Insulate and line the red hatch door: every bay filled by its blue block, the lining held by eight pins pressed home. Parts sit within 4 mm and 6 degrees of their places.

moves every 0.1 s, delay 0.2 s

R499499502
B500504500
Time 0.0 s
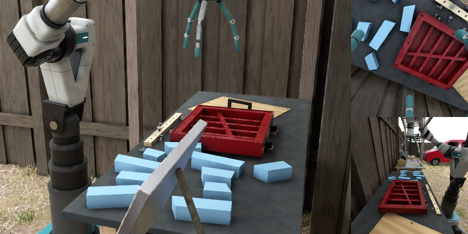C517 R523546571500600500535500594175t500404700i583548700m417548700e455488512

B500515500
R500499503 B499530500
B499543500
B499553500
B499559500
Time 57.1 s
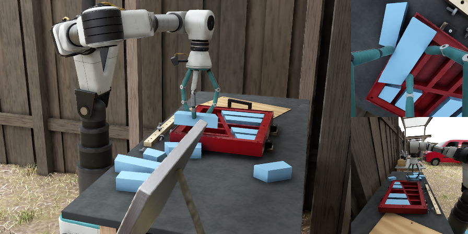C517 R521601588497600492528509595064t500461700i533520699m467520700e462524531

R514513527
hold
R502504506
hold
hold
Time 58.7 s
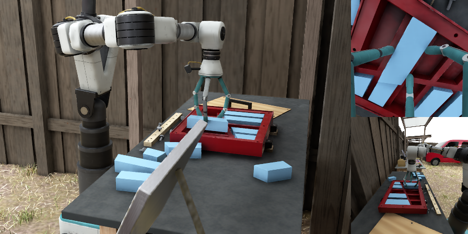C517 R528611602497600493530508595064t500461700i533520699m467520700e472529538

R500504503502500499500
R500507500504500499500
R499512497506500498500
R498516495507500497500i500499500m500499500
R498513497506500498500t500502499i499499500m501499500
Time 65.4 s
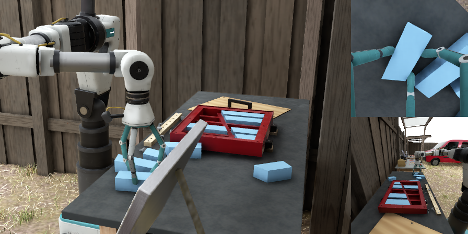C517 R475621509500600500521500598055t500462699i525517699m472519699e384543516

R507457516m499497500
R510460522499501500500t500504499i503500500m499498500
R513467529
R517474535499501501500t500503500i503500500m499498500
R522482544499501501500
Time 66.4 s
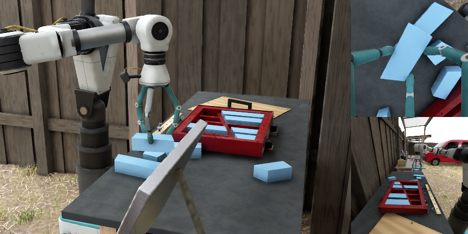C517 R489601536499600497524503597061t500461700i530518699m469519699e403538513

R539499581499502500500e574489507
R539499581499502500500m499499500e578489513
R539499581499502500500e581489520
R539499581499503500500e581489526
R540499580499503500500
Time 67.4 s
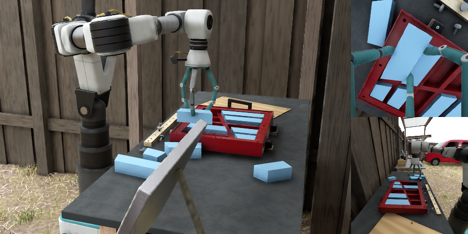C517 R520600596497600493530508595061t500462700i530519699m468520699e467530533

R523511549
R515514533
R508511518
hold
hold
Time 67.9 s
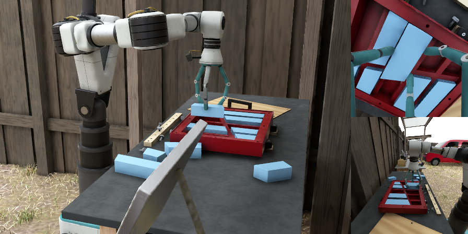C517 R530604617497600492531509595061t500462700i530519699m468520699e482530548

hold
hold
R500502500
R501505499500501500500
R501510499
R500512500
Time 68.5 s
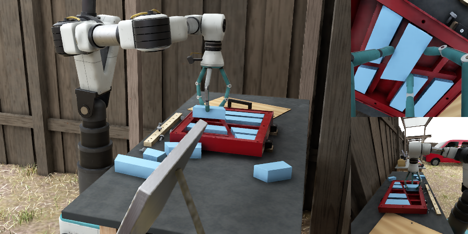C517 R531606619497600492531508595061t500462700i530519699m468520699e483531548

R497512501
R495511503
R496510503
R498510503
R500507504
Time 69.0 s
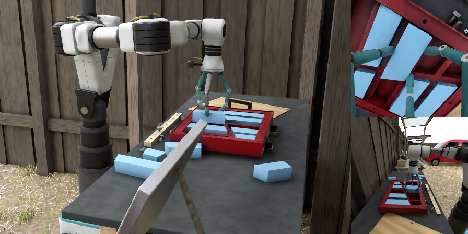C517 R531610618497600492532508595061t500462700i530519699m468520699e483534547

R500505504
R500504503502500499500
R499506500504500499500
R499508497506500498500
R499510496507500497500t500502500m500499500
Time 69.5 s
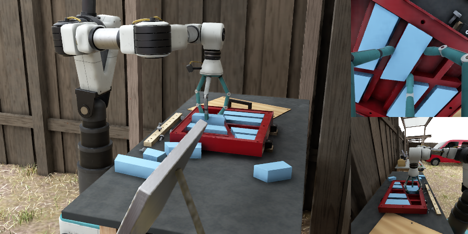C517 R531614619497600493532507595061t500462700i530519699m468519699e482536547

R499507497
hold
hold
hold
hold
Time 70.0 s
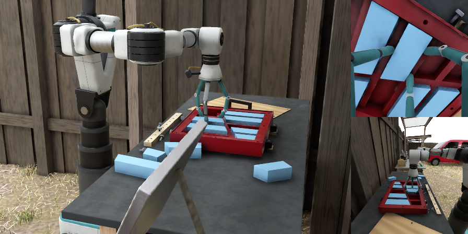C517 R531617618500600500532500595062t500462700i531519699m468519699e479539543

Rt500501500m500499500
Rt500499500m500499500
Ri501501500m499501500
Rt500498500i502501500m498501500
Rt500498500i503502500m497502500
Rt500497500i504502500m497502500
Rt500498500m497501500
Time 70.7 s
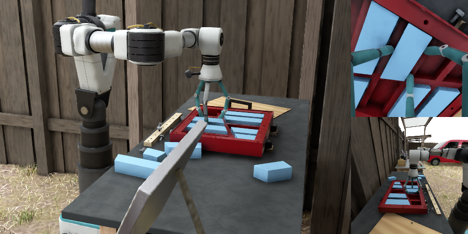C517 R531617618500600500532500595066t500459700i532520699m467521699e479540543

Rm498500500
Rt500500499i501500500
Ri501500500
R498495500
R497489497
R492483490
R487481481e481488483
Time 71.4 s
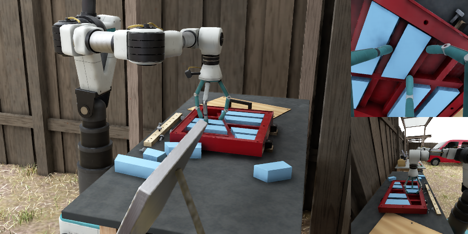C517 R530616618500600500532500595071t500457699i536521699m464521699e478539542

R479483470500501500500
R472486459500502500500
R464491449500503501500
R458494440500503501500
R455497434500504501500
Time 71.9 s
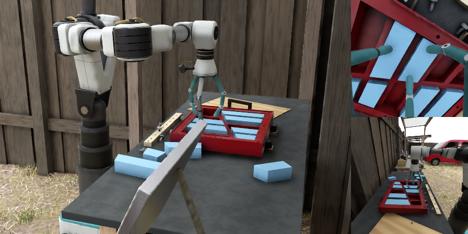C517 R521610602500600500534500594071t500457699i536521699m464521699e466536532

R453498431500504500500e419503461
R452499431499504500500e415503466
R451499431499504500500e414503474
R451498431499504501500
R452499430499504501500
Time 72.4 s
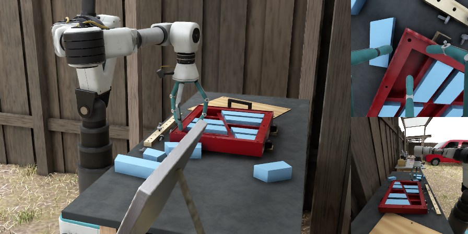C517 R504609577501600501538499592071t500457699i536521699m464521699e435537516

R452499430499504501500
R452499430499504501500
R453500433499504500500
R457502439
R464506450
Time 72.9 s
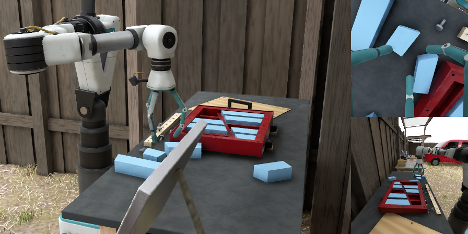C517 R485609548500600501543499590071t500457699i536521699m464521699e400540513

R474509464499501501500
R484509478
R492506489
hold
hold
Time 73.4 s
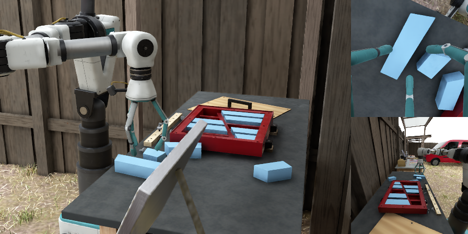C517 R475613533500600500545500589071t500457699i536521699m464521699e385542516

hold
hold
R500509502t500499500i502501500m498501500
R500518503
R499524503
R499523502
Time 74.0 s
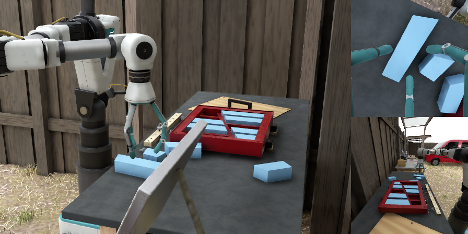C517 R475615533499600500545500589074t500457699i537522699m463522699e385542516

R499515501
hold
R500502501
hold
hold
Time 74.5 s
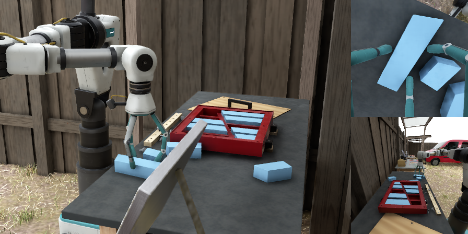C517 R475622533499600500545500589074t500457699i537522699m462522699e385543516

hold
Rt500505500i496497500m504497500
hold
Rt500500501i500499500m500499500
Rt500508499i490494498m510494498
Rt500517496i479488495m521488495
Rt500522495i474485493m526485493
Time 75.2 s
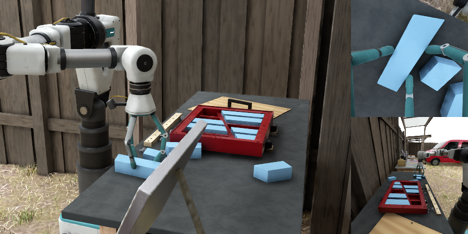C517 R475622533500600500545500589067t500460700i535520699m465520699e385543516

Rt500514497i486488496m512491497
Rt500509499i496490499m501494500
R499493502t500506500i511494502m489494502
R500484502500501500500t500504500i505498501m495498501
R501473503500507500500t500504500i505501501m495501501
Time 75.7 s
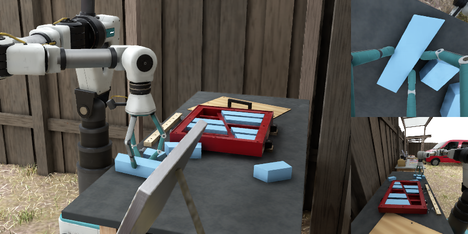C517 R475622533500600500545500589049t500462699i521517697m478517698e385543516

R503465505500516500500t500503500i506502501m494502501
R507462509500526500500t500502500i508500501m492500501
R511462512500535500500t500501500i507500501m493500501
R516466516500542500500t500500499
R520471520500546500500t500499500i503501500m497501500
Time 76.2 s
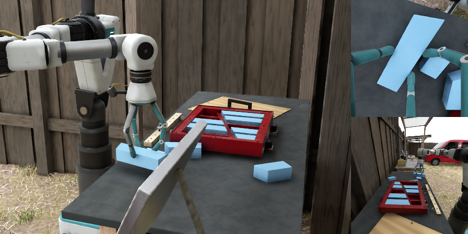C517 R476611535500600500561500579058t500461700i528519699m472519699e388542515

R524478524500549500500e532491494
R527484528500551500500t500503500i500498500m500498500e535489495
R530488530500555500500t500508499i494495499m506495499
R533493533500558500500t500509499i492494499m508494499
R535496535500560500500t500507499i494496499m506496499
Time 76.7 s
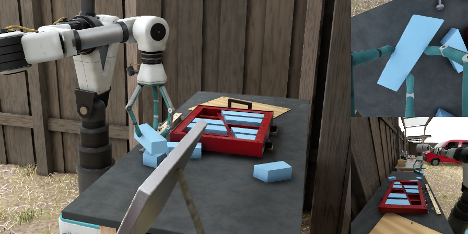C517 R485601543500600500596500526062t500461699i532519699m468519699e401538513

R536498536500562500500t500505499i497497499m503497499
R536499536500562500500t500504500i499498500m501498500e547492503
R536499536500563499500t500503500i500498500e545491505
R536499536500563499500t500502500m500498500e545492507
R536498536500563499500i500498500e545493509
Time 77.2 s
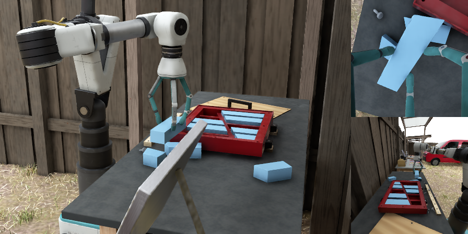C517 R501600558499600500579501439061t500462700i531519699m469519699e422535514

R536499537501562499500e546493512
R536499537500562499500i500499500m500499500e545494513
R536502537500559500500e545494515
R536505537500552500500t500502500m499499500e545497517
R533509533500540499500i501499500e540499517
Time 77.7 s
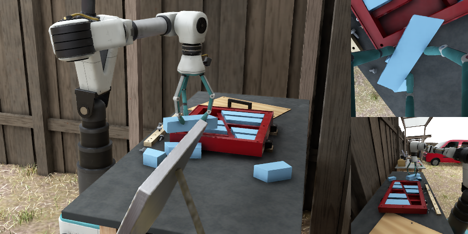C517 R514600571500600500514500401061t500462700i531519699m469519699e441531519

R525512526500525499500
R515512517500513499500
R507508509
hold
hold
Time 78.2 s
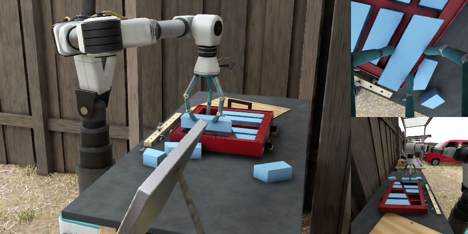C517 R525605581500600500470500405062t500462700i531519699m468519699e453531524

hold
R500501501499500500500
R500504502498500501500
R500508502
R499511501
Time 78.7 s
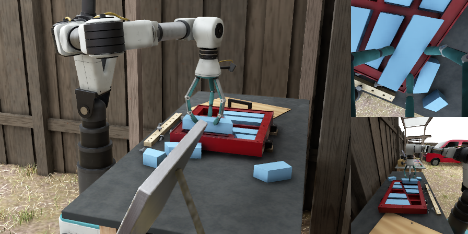C517 R526606582500600500469500405062t500462700i531519699m468519699e454532525

R496511499
R494509498
R495509499
R497510500
R499512502
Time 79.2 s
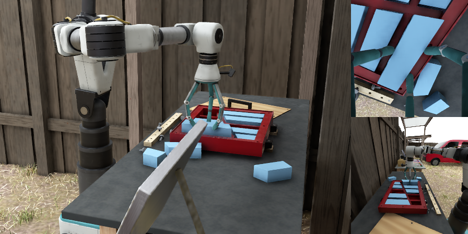C517 R524610581499600499469499405062t500462700i531519699m468519699e454534524

R500512502
R500509502
hold
hold
hold
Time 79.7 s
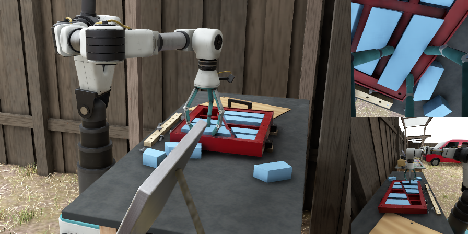C517 R524615581499600499469499405062t500462700i532519699m468519699e454536524

Rt500501500m500499500
Ri500499500m500499500
Rt500499500i501500500m499500500
Rt500499500i501501500m498501500
Rt500498500i502501500
Rt500497500i503502500m497502500
Rt500496500i506503500m495503500
Ri506503500
Ri506502500m497501500
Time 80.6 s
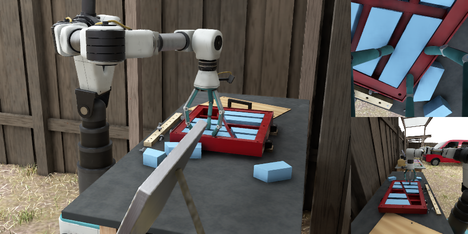C517 R524615581499600499469499405070t500457700i535521699m465521699e454536524

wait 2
Ri499500500
R499498501i498499500
R498493500499499500500
R497487499499495500500
R495484497499481500500
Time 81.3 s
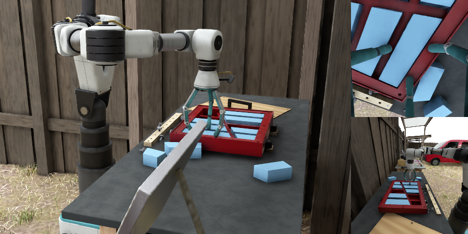C517 R524615581499600499470499405075t500456700i538522699m463522699e454536524

R493485494499466501500e491493496
R491488492499452501500e490495496
R490490492499445502500e489497495
R490493492499442502500e487499494
R490495492499440502500e487501494
